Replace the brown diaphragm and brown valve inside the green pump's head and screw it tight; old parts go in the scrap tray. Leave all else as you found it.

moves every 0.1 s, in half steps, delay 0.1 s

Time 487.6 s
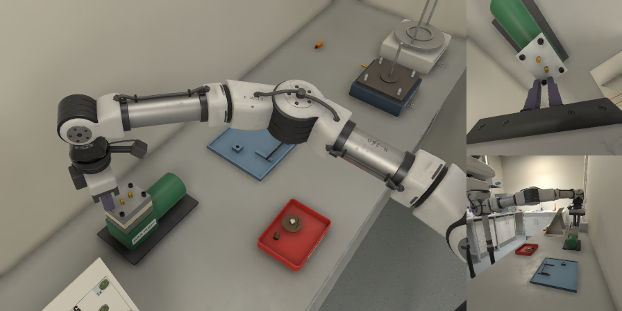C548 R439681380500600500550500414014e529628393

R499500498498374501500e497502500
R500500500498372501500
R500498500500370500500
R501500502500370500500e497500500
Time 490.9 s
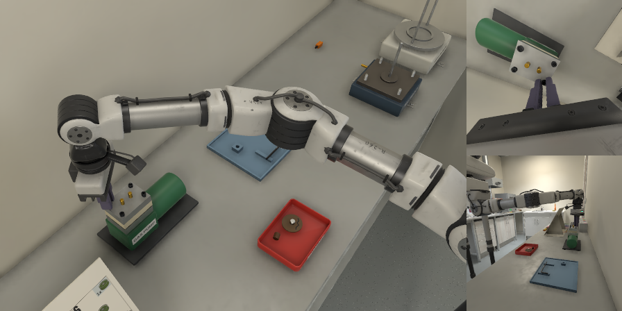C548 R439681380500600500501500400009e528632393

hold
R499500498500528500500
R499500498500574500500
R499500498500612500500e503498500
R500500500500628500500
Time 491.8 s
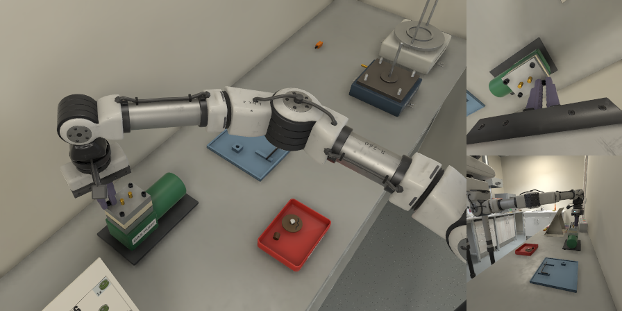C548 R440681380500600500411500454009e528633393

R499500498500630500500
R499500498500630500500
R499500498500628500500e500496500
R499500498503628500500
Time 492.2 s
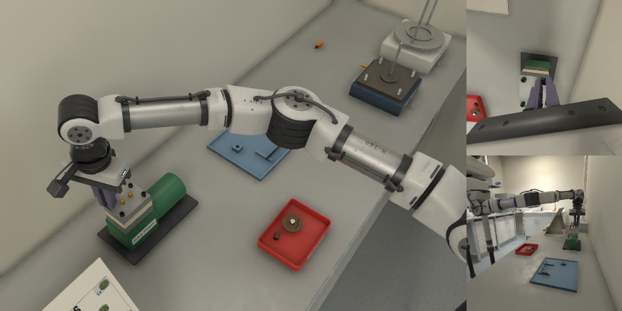C548 R440681380500600500409500540009e528632393

R499500498503630500500
R497500500500630500500e499496498
R497500500500628500500
R497500500501628502500
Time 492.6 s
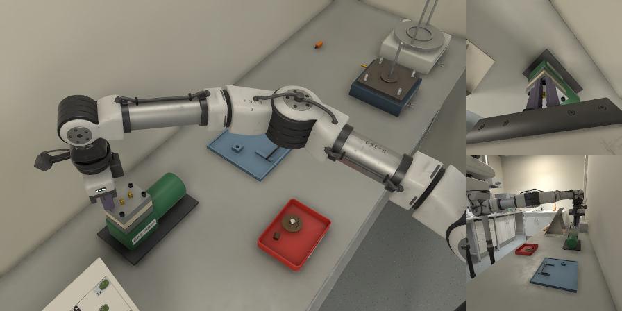C548 R440681380500600500474500597009e528631393

R497500500503630500500e503498500
R497500500501630502500
R497500500501630502500e500490500
R497500500501630502500
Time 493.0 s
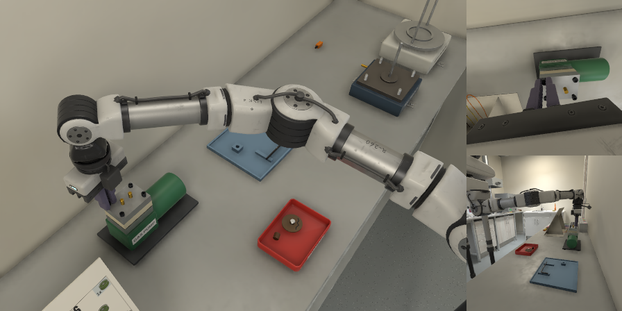C548 R440681380500600500559500581009e528631393

R497500500503630500500
R497500500502628499500e499496496
R497500500501628502500
R497500500501630502500
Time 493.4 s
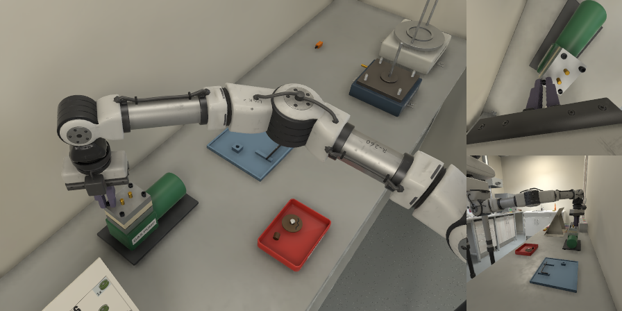C548 R440681380501600500600499504009e528630393

R497500500501630502500e501496502
R497500500500628500500
R499500498500602500500e503492500
R499500498500556500500
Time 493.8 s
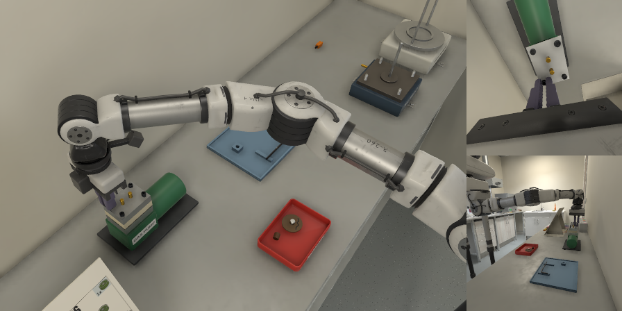C548 R440681380500600499566499425009e529629393

hold
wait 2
R499500498500498500510
R499500498500498500506
hold
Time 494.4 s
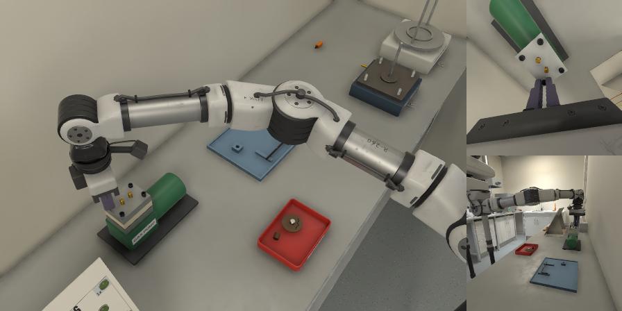C548 R440681380500600499545499411009e529629393

hold
hold
hold
R500500503500478500500
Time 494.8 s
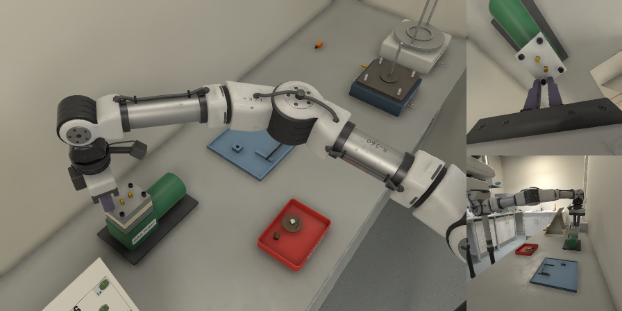C548 R439681379500600499546499411015e528629393

R501500502500438500500
R500500500500404500500e503500500
R500500500498392501500
R498498501498390501500
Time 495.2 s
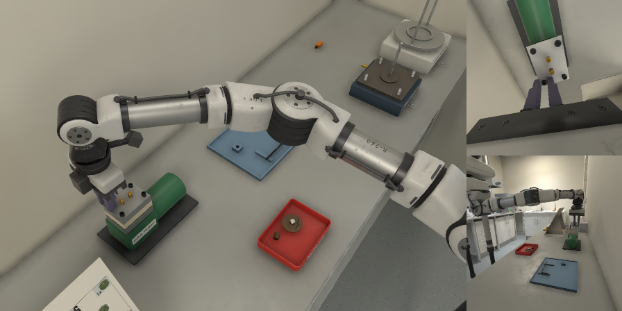C548 R439681379500600500581500441015e529629393

R500500500498390501500
R500500500500390500500e499498498
R500502500500390500500
R500500500500390500500
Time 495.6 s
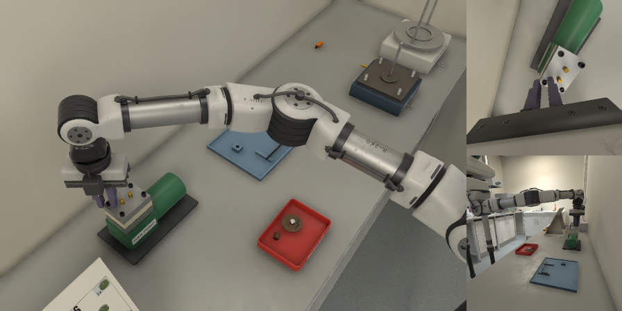C548 R439681380500600500599500513015e529630393

R500500500497390500500
R500500500499390498500e500500497
R500500500500390500500
R500498500498414501500
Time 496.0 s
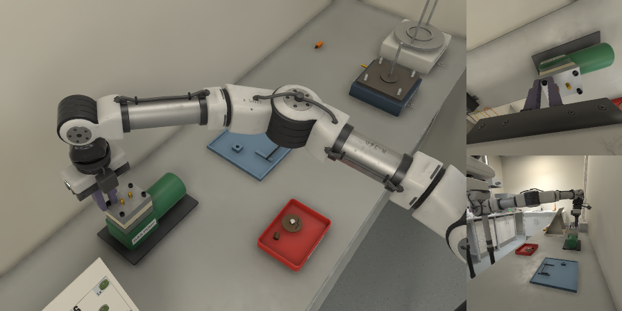C548 R439681379500600500563500578015e528631393

R501500502500454500500
R500500500500486500500
hold
hold
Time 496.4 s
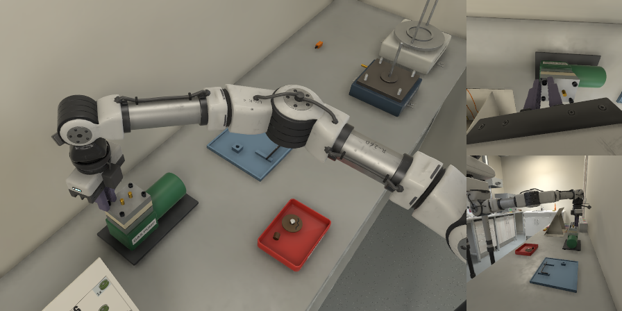C548 R439681380500600500537500593015e528631393

R500502500500502500485
hold
R500500500500500500500
hold
hold
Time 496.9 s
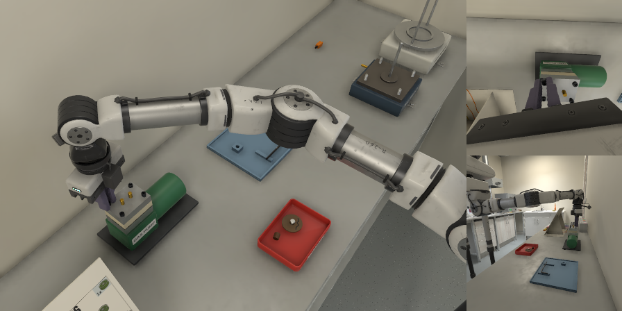C548 R439681380500600500537500593009e529631393

hold
R499498498500506500500
R499498498500542500500e497492497
R499498498500582500500
R499498498500606500500
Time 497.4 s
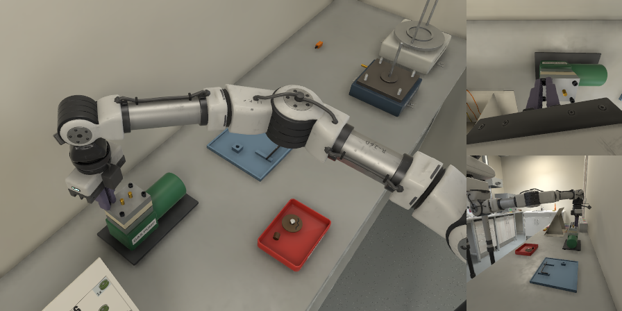C548 R439681380500600500546500589009e528631393

R499498498500610500500e499494498
R499498498503610500500
R499498498503610500500
R499498498501612502500
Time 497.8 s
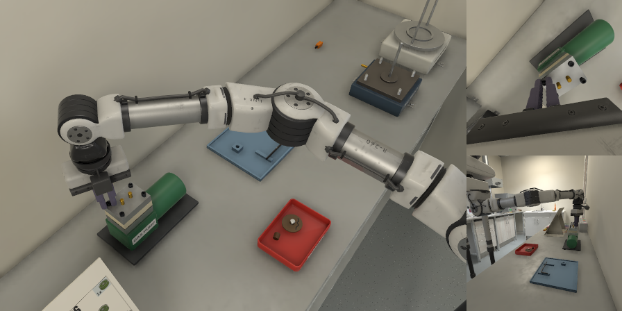C548 R440681380500600500594500535009e529630393

R499498498500612500500e502492499
R499498498500612500500
R499498498501610502500
R499498498501610502500
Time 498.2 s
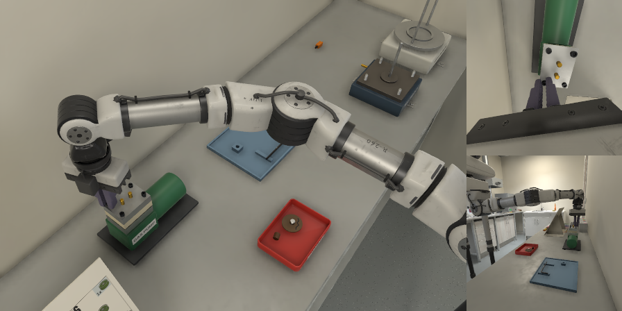C548 R440681380501600500592499460009e529629393

R499498498501604502500e500494500
R496498498500570500500
R497498500500530500500
hold
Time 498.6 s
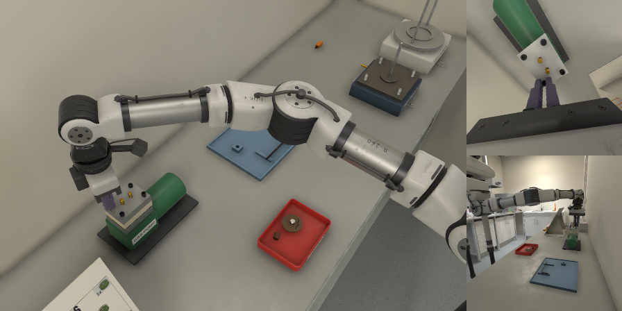C548 R440681380500600500548499412009e529629393

hold
R497498500501500502510
R497498500501500502506
hold
hold
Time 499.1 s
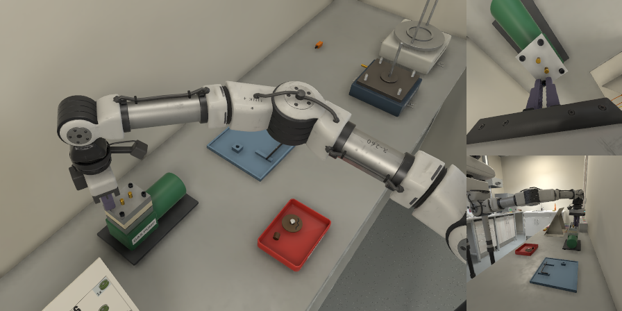C548 R440681380501600500546500411009e529629393

hold
hold
R500500500498492501500
R500496500498454501500
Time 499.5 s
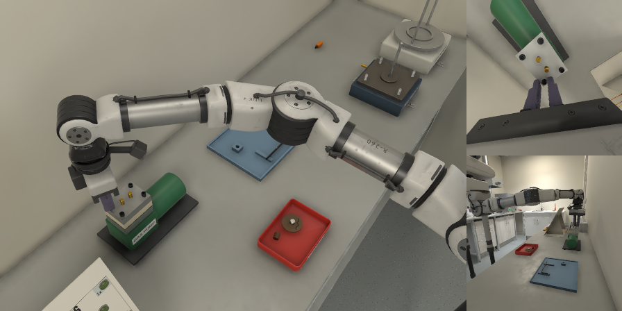C548 R439681380500600500546500411015e529629393

R500490500500410500500e499496498
R500486500500384500500e497494497
R500484500500378500500e497492497
R503486500497376500500e501500502
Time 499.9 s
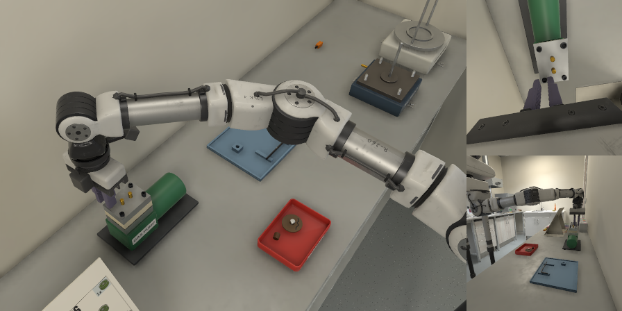C548 R439679379500600500589500454015e529628393

R507488502497376500500e505498506
R514494504499378498500e510500512
R519496508500378500500e513498520
R522498508498378501500e520502528
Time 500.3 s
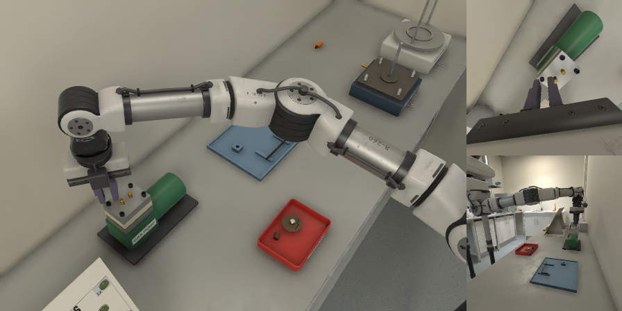C548 R441677380500600500593500537015e530628394

R525500508498378501500e522504531
R525502506497378500500e521504527
R523500507499376498500e520502522
R523500510500378500500e519504523
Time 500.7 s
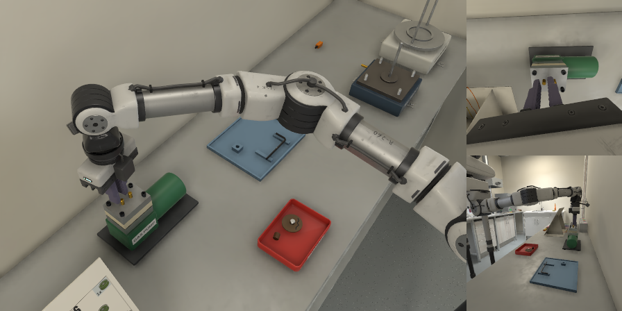C548 R446677382500600499534501594015e534628400

R523500507500378500500e518508522
R525500508498378501500e519504523
R525500508497376500500e520504522
R525500508499378498500e522504521
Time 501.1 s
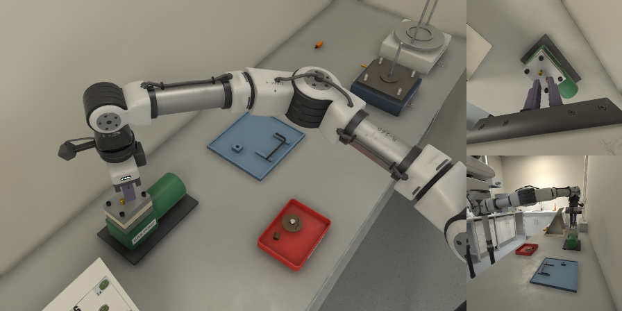C548 R451677383499600500452500588015e538629404

R523500507500378500500e518506519
R521502507500378500500e519506518
R517502505497378500500e517508515
R511504504497378500500e510508510
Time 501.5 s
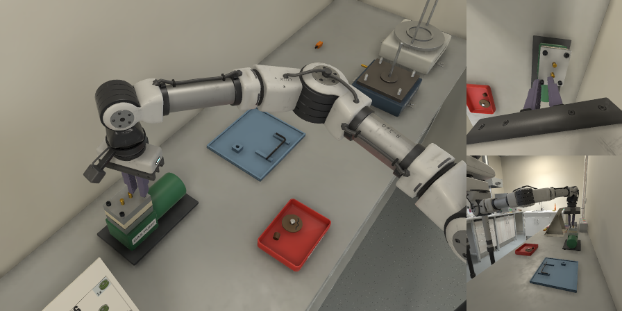C548 R455677385500600500402500521015e542630408

R506504501498376501500e505506506
R503506500500376500500
R500506500500378500500
R500508500500378500500e497508500
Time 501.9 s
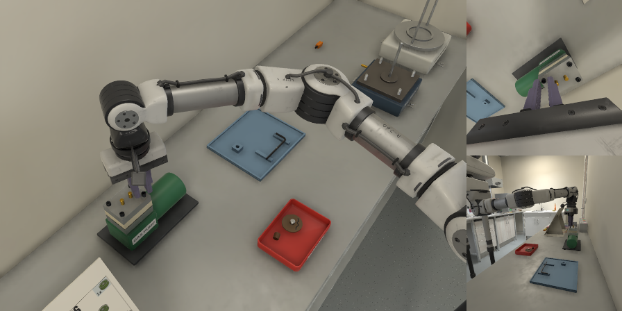C548 R457678385500600500420500440015e543632410

R500508500498378501500e498504501
R501508502498378501500e503506503
R501508502498386501500e503506503
R500504500500424500500
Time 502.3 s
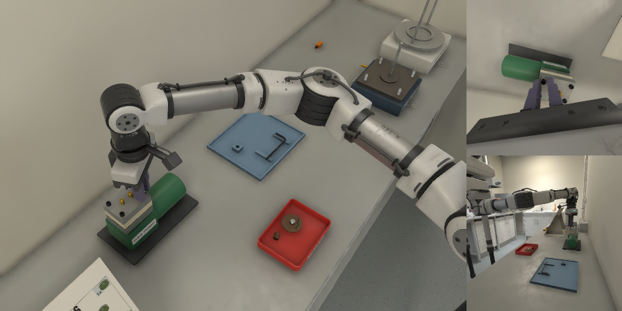C548 R457680385500600500491500400015e543634410

R500500500500468500500
hold
hold
hold
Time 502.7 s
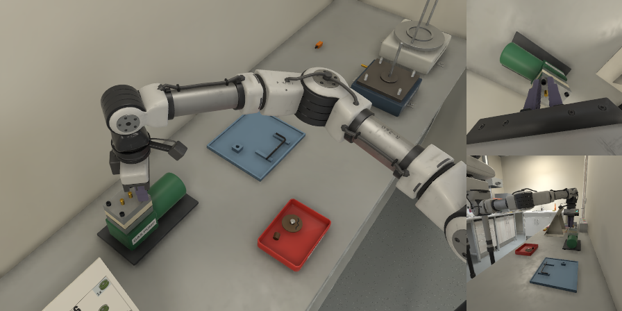C548 R457680385500600500514500401015e543634410

hold
hold
R500500500500500500485
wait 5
R499500498500526500500
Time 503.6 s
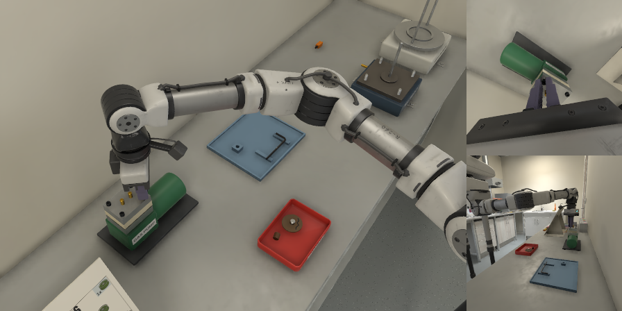C548 R457680385500600500514500401009e543634410

R500500500502574499500
R500500500502612499500e499498498
R500500500502628499500
R500500500502628499500e499494498
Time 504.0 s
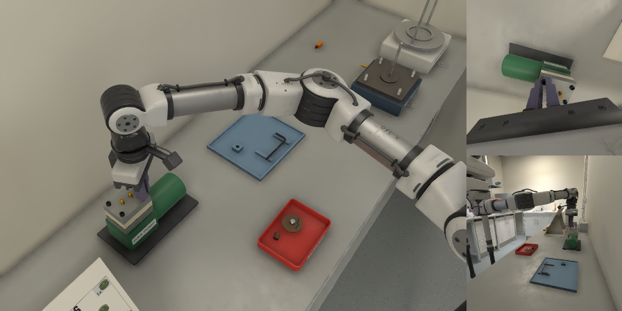C548 R457680385500600500472500404009e543634410

R499500498503628500500e499494498
R499500498503630500500e499490498
R499500498503630500500
R499500498500630500500e503494500
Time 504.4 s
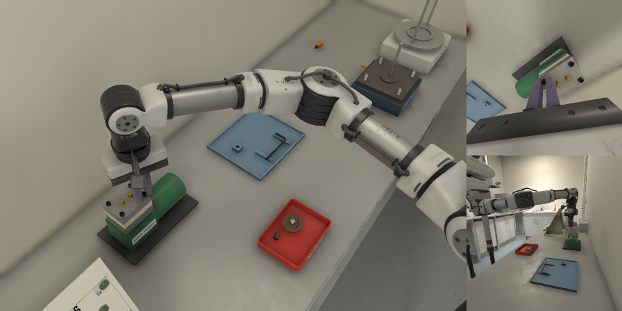C548 R457680385500600500408500462009e543633410

R499500498501628502500
R499500498501628502500e500492500
R497500500503628500500
R497500500500630500500e499492498
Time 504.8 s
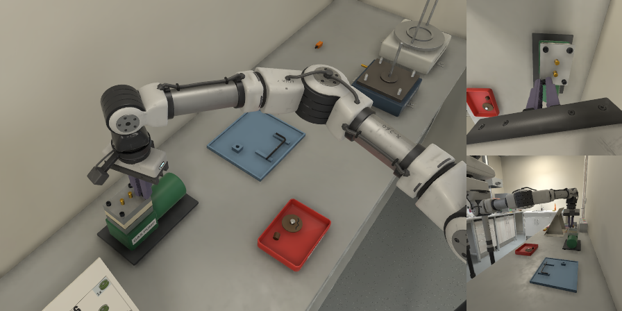C548 R457680385500600500412500548009e543632410

R497500500501630502500
R497500500501630502500
R497500500503630500500e499494498
R497500500503630500500
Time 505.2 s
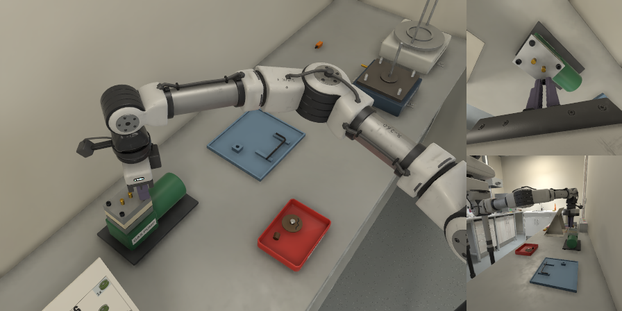C548 R457680385501600500483500599009e543631410

R497500500503628500500e502488499
R497500500501628502500
R497500500501630502500e503488500
R497500500503630500500
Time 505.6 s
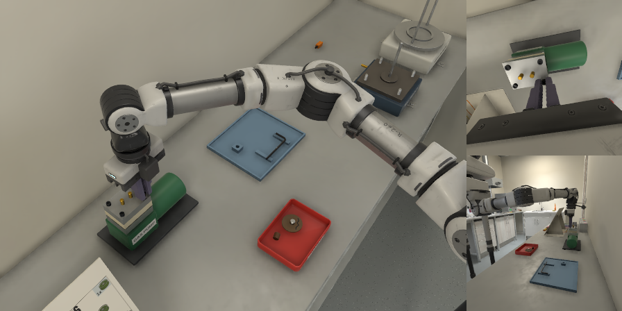C548 R457680385501600500566500575009e543630409

R497500500503630500500e502488499
R498500501503630500500
R498500501503630500500e502488499
R498500501503628500500
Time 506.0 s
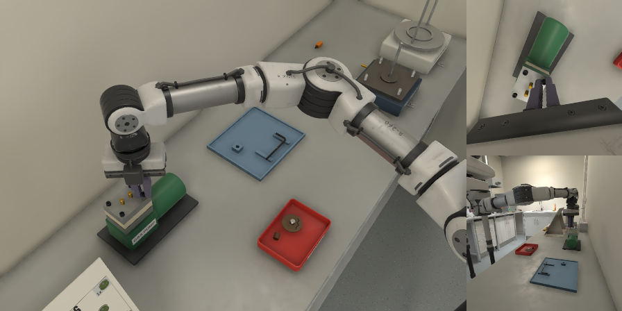C548 R457680385501600500600499495009e543628409

R498500501503628500500e504486499
R498500501503602500500
R498500501501556502500
hold
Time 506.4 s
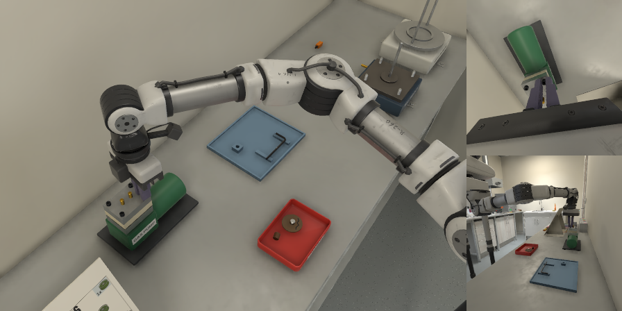C548 R457680385501600500563499422008e543626409

hold
hold
R498500501500498500510
R498500501500498500506
hold
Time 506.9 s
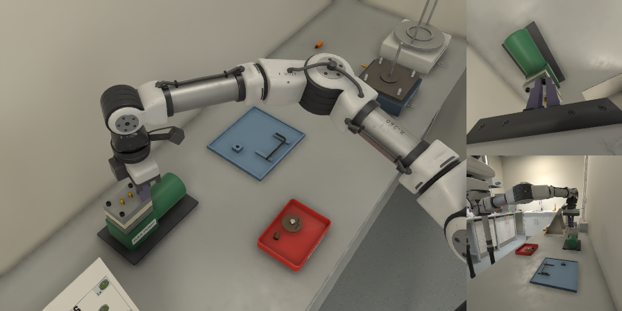C548 R457680385501600500557499418008e544626409

hold
R500502500500474500500
R502500499500426500500e501504502
R502500499498388501500
